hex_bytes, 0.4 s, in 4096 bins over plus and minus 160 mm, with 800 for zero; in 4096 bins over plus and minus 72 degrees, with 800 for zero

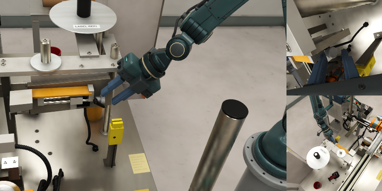R 4 601 687, -66 75 -3, 75 66 4, 29. Camera 829, 9 65 76, 99 -14 0

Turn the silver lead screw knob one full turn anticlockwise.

80784E85C800800800BC1
